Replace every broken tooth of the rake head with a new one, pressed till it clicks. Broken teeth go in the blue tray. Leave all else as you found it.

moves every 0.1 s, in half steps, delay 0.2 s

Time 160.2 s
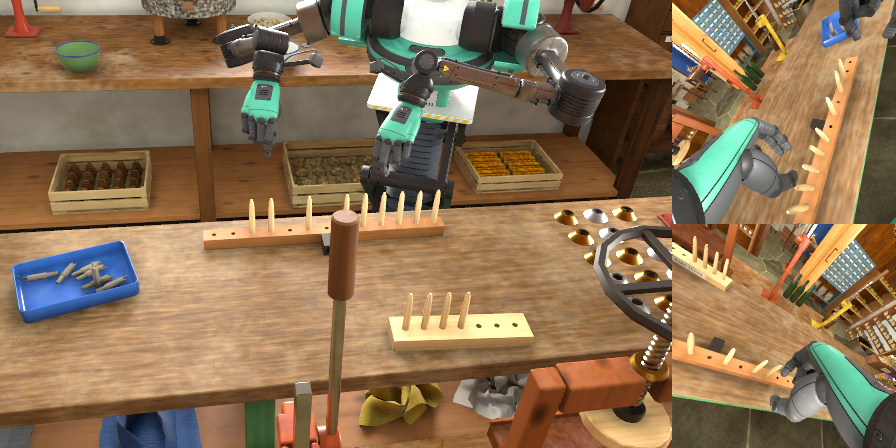C536 R474677561500600499489499401019t515523625i515570625m506544574r490541566l479539559e447662659 L538679554501600504550496586030t515476624i524431625m506430625r490460566l479461560e635643568

R500458498e506462501 L500458498e497476513
R500462498e506462501 L500462500e499474513
R500460500e506462501 L500460500e499474513
R500460502e506462501 L500460500e497474513
R500460500e506460501 L500462502e497474513
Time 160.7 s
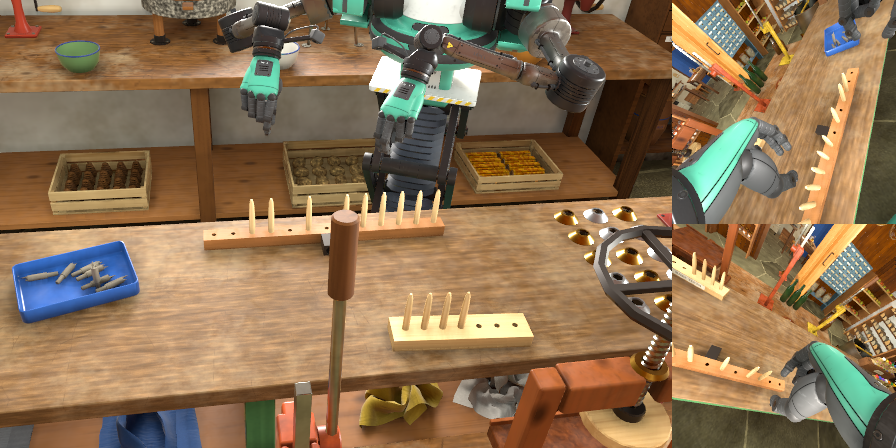C536 R474664561500600499489499401019t515523625i515570625m506544574r490541566l479539559e449651659 L538667554501600504550496586030t515476624i524431625m506430625r490460566l479461560e634638571

R500456500e506458499 L500458502e497474513
R500456500e506458501 L500456500e494474511
R500460500e506460501 L500460500e494478511
R500462500e506462499 L500462498e494480511
R500466500e506464501 L500466500502500500500e493486514
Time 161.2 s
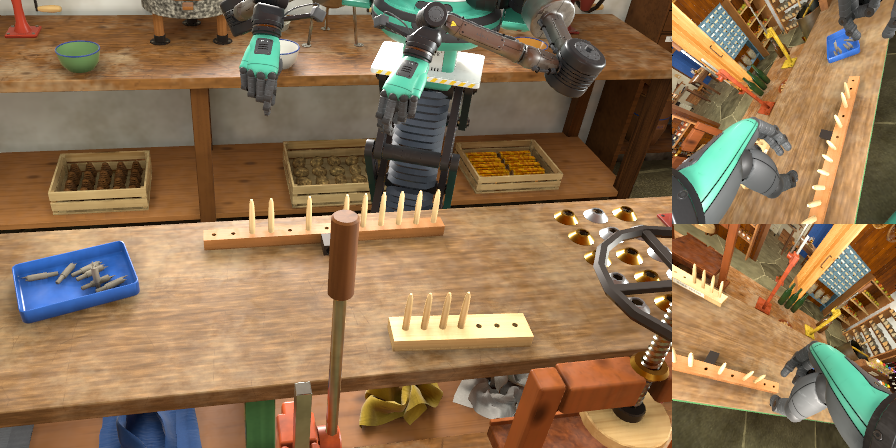C536 R474653561500600500489500401019t515523625i515570625m506544574r490541566l479539559e450640659 L538655554501600504550496586030t515476624i524431625m506430625r490460566l479461560e633630575

R500478500e505468503 L500476500e493492516
R500490500 Le492504512
R500500500502500500500
hold
R500496498500500500500
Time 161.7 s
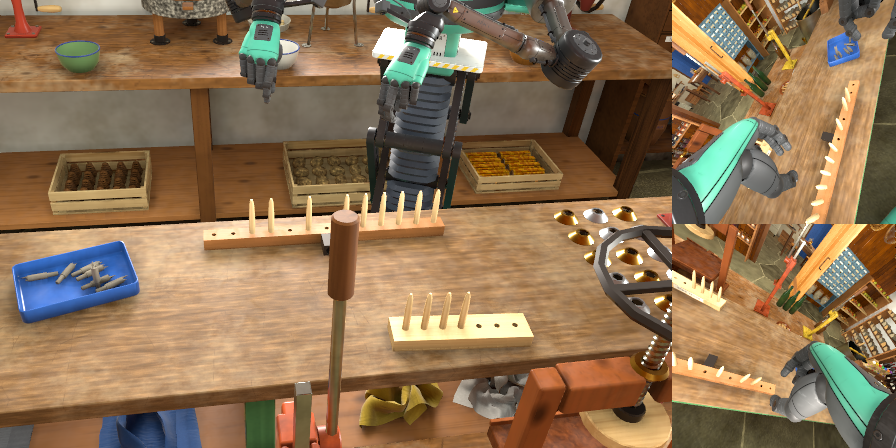C536 R474647561500600500489500401019t515523625i515570625m506544574r490541566l479539559e451632660 L538650554501600505550495586030t515476624i524431625m506430625r490460566l479461560e631627578

hold
B500499500
B502495499
B506487497
B511476495
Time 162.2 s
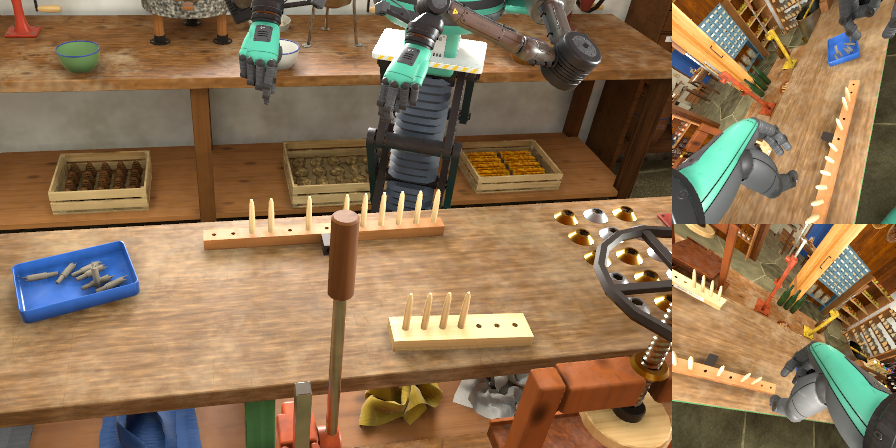C536 R473647561500600500489500401019t515523625i515570625m506544574r490541566l479539559e451632659 L538650554501600505550495586030t515476624i524431625m506430625r490460566l479461560e631628578

B516466493
B520457491
R489504498 B523450489
B525445487
B527441487
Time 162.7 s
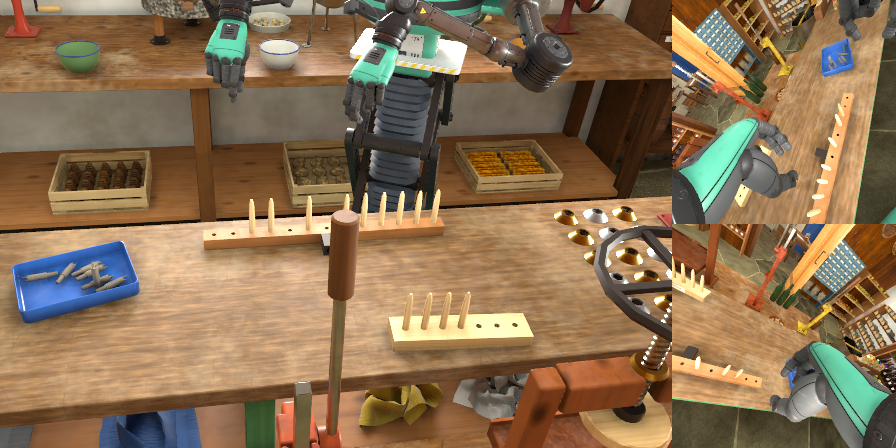C536 R453647560500600500486500401019t515523625i515570625m506544574r490541566l479539559e436632659 L518649551501600505552495585030t515476624i524431625m506430625r490460566l479461560e614628574

B528439487
B528439487
B527440486
B526443487
B524448489
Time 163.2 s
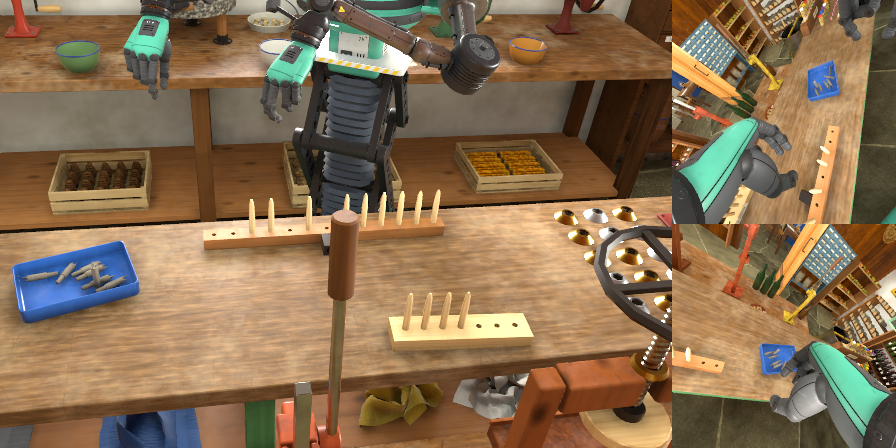C536 R414647560500600500482500402019t515523625i515570625m506544574r490541566l479539559e402632660 L477650548501600505556495582030t515476624i524431625m506430625r490460566l479461560e576628566

B521456490
B517464492
B513473494
B508482496
hold
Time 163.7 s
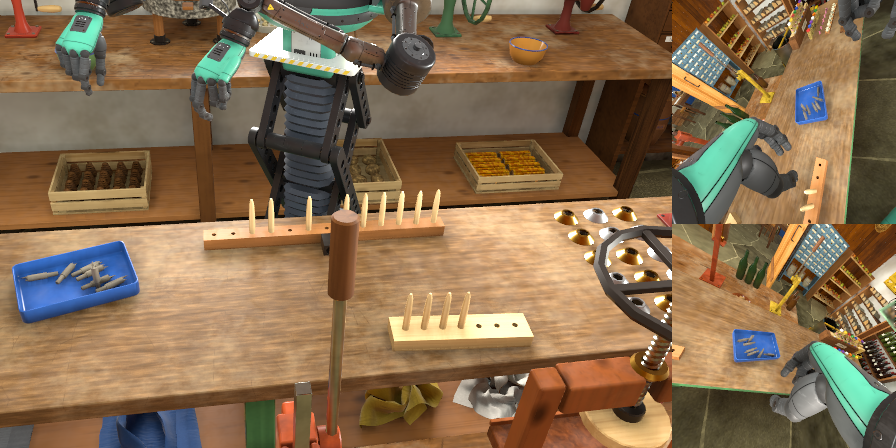C536 R383648561500600500478500402019t515523625i515570625m506544574r490541566l479539559e374632661 L446650547502600505559495580030t515476624i524431625m506430625r490460566l479461560e544628561

hold
hold
hold
hold
hold
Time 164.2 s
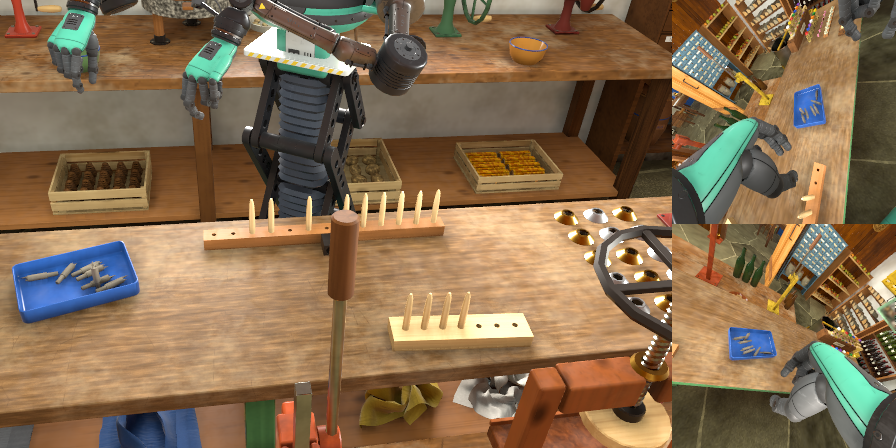C536 R381647562500600500477500403019t515523625i515570625m506544574r490541566l479539559e369632662 L444649547501600505560495580030t515476624i524431625m506430625r490460566l479461560e538628560

hold
hold
hold
L521504492500498500500
L541512479500494500500
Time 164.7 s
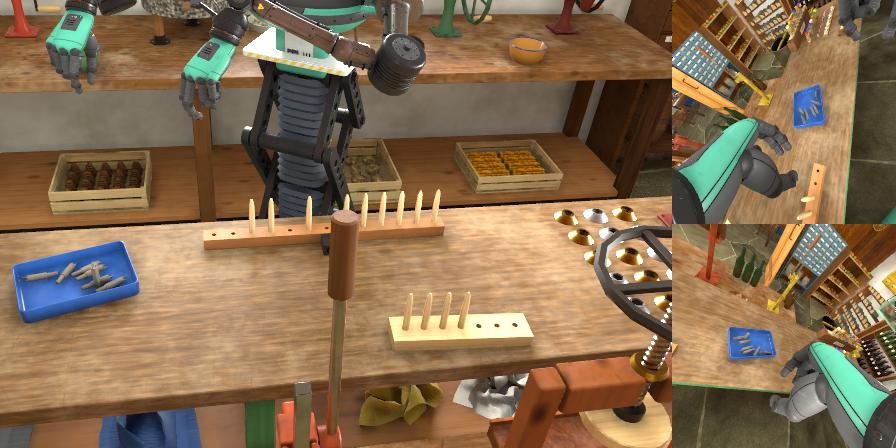C536 R380647562500600500477500403019t515523625i515570625m506544574r490541566l479539559e369632662 L443649547502600505560495580030t515476624i524431625m506430625r490460566l479461560e538628560

L561520467500490500500
L575522458500488500500
L586524454498486500500
L592526452498484500500
L592528452500484500500
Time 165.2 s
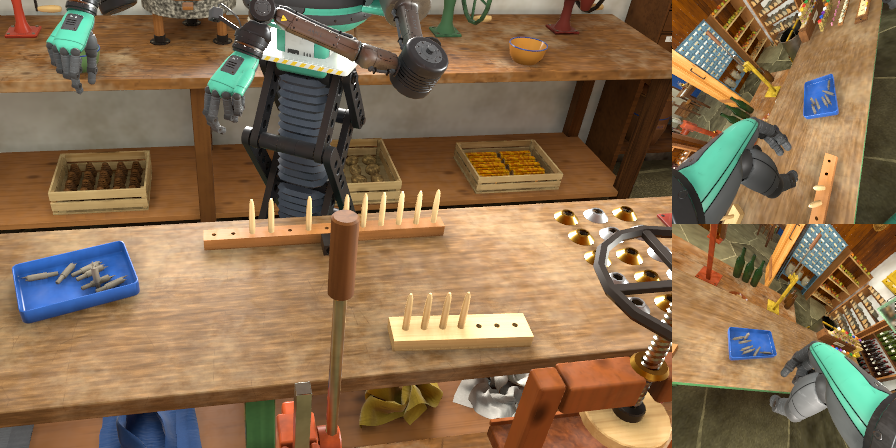C536 R380647562500600500477500403019t515523625i515570625m506544574r490541566l479539559e369632662 L457654539501600505553495584030t515476624i524431625m506430625r490460566l479461560e550630562

L592528452500486498500e577488525
L592526450498486498500
L592526450498484500500
L590528451500484500500
L590528451500486498500
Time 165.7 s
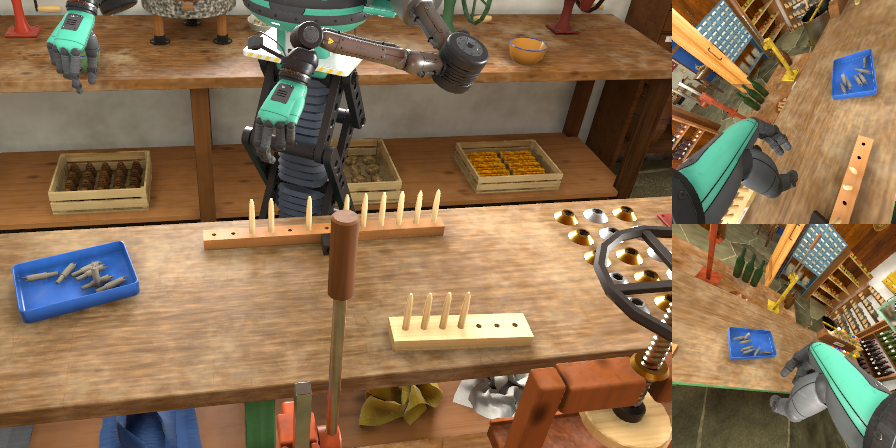C536 R380647562500600500477500403019t515523625i515570625m506544574r490541566l479539559e369632662 L481661525500600503541497591030t515476624i524431625m506430625r490460566l479461560e571629568

L592528452500486498500
L592526452498484500500
L592526452498484500500
L590526451498486500500
L590528451498486500500
